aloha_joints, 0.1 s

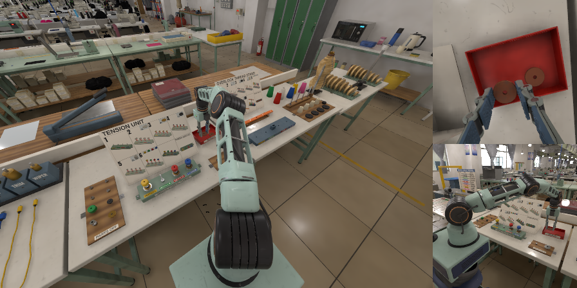R joints 35 72 31 47 -31 66 -16, 663 -270 64, 4 0 -100, 8 -100 0, 41. Torso joints 388. Base. Camera -13 90 726, 58 -39 -71, -56 -83 0
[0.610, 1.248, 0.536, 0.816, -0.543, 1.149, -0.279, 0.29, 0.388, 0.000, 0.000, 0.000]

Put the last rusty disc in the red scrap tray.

[0.611, 1.242, 0.535, 0.828, -0.544, 1.139, -0.274, 0.28, 0.388, 0.000, 0.000, 0.000]
